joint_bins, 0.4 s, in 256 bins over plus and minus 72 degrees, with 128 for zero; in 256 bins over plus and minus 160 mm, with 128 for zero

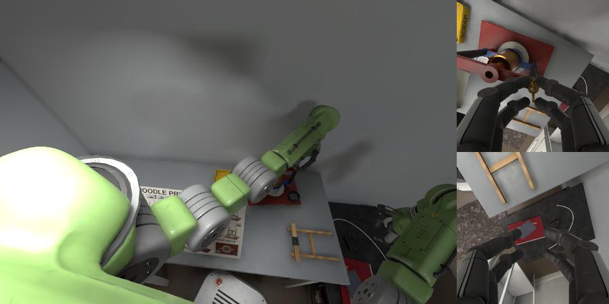R joints 21 -3 66 45 127 139 107, 512 -361 189, 0 0 -100, 100 -2 0, 31, tips 18 -24 147, 18 23 147, -18 23 147, -18 -23 146. L joints -22 44 24 37 48 -132 -155, 634 -23 232, 0 0 -100, 71 -70 0, 6, tips 19 12 146, 18 -11 146, -18 -12 147, -18 11 146. Torso joints 806. Base. Head 28 50. Camera 103 34 848, 56 30 -77, 47 -88 0

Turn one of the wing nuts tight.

128 128 128 128 128 128 128 62 128 128 128 128 128 128 128 128 128 128 128 128 128 127 140 114 125 133 203 14 128 128 128 128 127 129 128 128 128 128 130 129 128 128 128 128 128 128
